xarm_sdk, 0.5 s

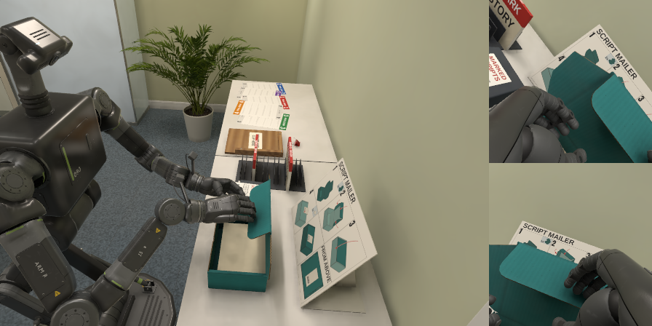R 545 -51 224, 52 42 -74, 82 1 58, 40, tips 15 20 124, 21 74 125, 4 74 126, -12 75 122, -27 77 109. L 526 46 178, 69 -70 -18, -68 -71 18, 26, tips 15 -27 124, 21 -67 125, 4 -67 125, -12 -67 122, -27 -70 109. Base. Camera 565 -723 877, -2 82 -58, 100 6 4
right.set_servo_cartesian([545.0, -50.7, 223.5, 142.2, -19.8, 105.5])
right.set_gripper_position(350)
right.move_thumb(15.4, 19.5, 123.9)
right.move_index(21.2, 74.1, 124.9)
right.move_middle(4.0, 74.0, 125.5)
right.move_ring(-12.3, 74.9, 121.5)
right.move_little(-27.5, 77.2, 109.2)
left.set_servo_cartesian([525.9, 46.3, 177.7, 134.7, -75.2, 0.6])
left.set_gripper_position(226)
left.move_thumb(15.2, -26.6, 124.3)
left.move_index(21.2, -67.1, 125.5)
left.move_middle(3.8, -67.2, 125.2)
left.move_ring(-12.2, -67.2, 121.6)
left.move_little(-27.3, -69.5, 109.0)
base.move(0.0, 0.0, 0.0)

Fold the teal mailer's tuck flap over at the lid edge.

right.set_servo_cartesian([518.9, -53.3, 226.1, 141.9, -20.9, 105.1])
right.set_gripper_position(479)
right.move_thumb(15.4, 10.5, 124.9)
right.move_index(21.2, 83.1, 125.9)
right.move_middle(4.0, 83.0, 125.5)
right.move_ring(-13.3, 83.4, 121.6)
right.move_little(-26.5, 82.2, 109.2)
left.set_servo_cartesian([532.3, 61.9, 180.0, 138.9, -75.0, -5.7])
left.set_gripper_position(261)
left.move_thumb(15.2, -24.6, 124.3)
left.move_index(21.2, -69.1, 125.5)
left.move_middle(3.8, -69.2, 125.2)
left.move_ring(-12.2, -70.2, 121.6)
left.move_little(-27.3, -71.5, 109.0)
